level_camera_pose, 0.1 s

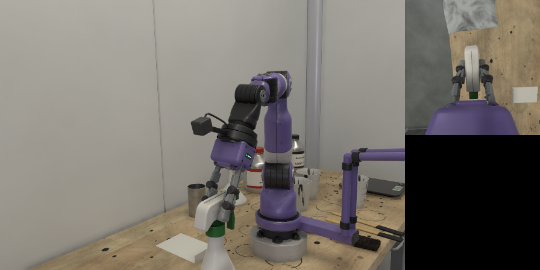R 14 223 552, -33 87 -36, -74 0 67, 24. Camera 1372, -1 17 98, 100 3 0
R504556388467587464426500567024

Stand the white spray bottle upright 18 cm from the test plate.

R503552389466587463426500567000
